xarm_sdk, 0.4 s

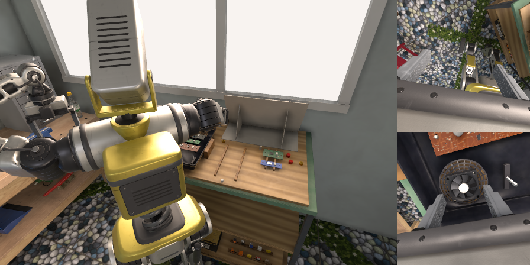R 418 -148 75, 0 0 -100, -71 -70 0, 67. L 290 230 370, 0 0 -100, 0 -100 0, 110. Base. Camera -498 26 768, 77 -32 -56, -41 -91 -5
right.set_servo_cartesian([417.5, -147.6, 75.5, -179.8, 0.1, -45.5])
right.set_gripper_position(516)
left.set_servo_cartesian([290.0, 229.6, 370.1, 180.0, -0.2, 0.1])
left.set_gripper_position(850)
base.move(0.0, 0.0, 0.0)

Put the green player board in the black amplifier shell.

right.set_servo_cartesian([395.3, -190.4, 124.4, -180.0, -0.7, -37.7])
right.set_gripper_position(585)
left.set_servo_cartesian([290.1, 229.3, 370.2, 180.1, -0.3, 0.0])
base.move(-0.2, 0.0, 0.0)
